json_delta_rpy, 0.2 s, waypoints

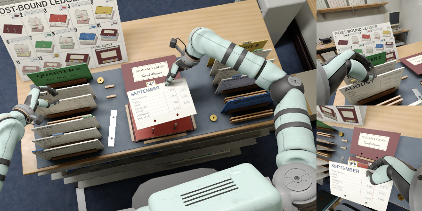R 453 -35 148, -66 64 -38, 48 -2 -88, 0, tips 16 47 96, 17 56 106, 4 54 106. L 478 337 174, 13 -61 -78, -99 -8 -11, 13, tips 13 -27 104, 18 -52 105, 3 -52 105. Base. Camera 57 90 1132, 32 -8 -95, -21 -98 1

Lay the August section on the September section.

{"right": {"position": {"x": -9.0, "y": 2.2, "z": -10.1}, "rotation": {"roll": 0.3, "pitch": 1.5, "yaw": 0.0}, "thumb": {"thumb_x": 1.1, "thumb_y": 10.8, "thumb_z": -7.5}, "index": {"index_x": -0.1, "index_y": -8.4, "index_z": -2.0}, "middle": {"middle_x": 0.1, "middle_y": -4.1, "middle_z": -1.4}}, "left": {"position": {"x": -0.1, "y": -0.2, "z": 0.1}, "thumb": {"thumb_x": 0.0, "thumb_y": 0.1, "thumb_z": 0.0}, "index": {"index_x": -0.1, "index_y": -0.4, "index_z": 0.1}, "middle": {"middle_x": 0.0, "middle_y": -0.1, "middle_z": 0.1}}, "base": {"forward": 0.0, "left": 0.2, "turn_left": 0.0}}
